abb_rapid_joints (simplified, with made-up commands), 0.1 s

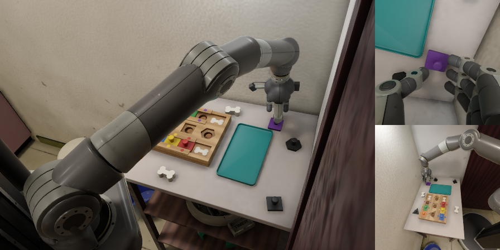R joints -14 70 20 53 -40 65 -43, 752 288 71, 7 3 -100, 53 85 6, 33, tips 0 -29 176, 30 27 178, 0 28 178, -30 27 178. Torso joints 883. Base. Camera 234 -392 914, 16 67 -72, 93 -36 -12
MoveAbsJ [-14.0,70.3,19.5,53.0,-40.0,65.2,-43.1], v10, fine, tool0;
g_MoveTo 32.9;
Set_thumb [0.0,-28.7,176.0];
Set_index [30.3,26.7,178.1];
Set_middle [0.0,27.5,178.4];
Set_ring [-30.3,26.7,178.0];
Set_torso [882.6];
Set_base [0.0,0.0,0.0];

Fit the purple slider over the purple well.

MoveAbsJ [-13.9,72.3,19.7,49.7,-39.1,68.3,-43.6], v150, fine, tool0;
g_MoveTo 33.7;
Set_thumb [0.0,-29.1,176.1];
Set_index [30.3,26.9,178.6];
Set_middle [0.0,28.5,178.3];
Set_ring [-30.3,26.6,178.4];
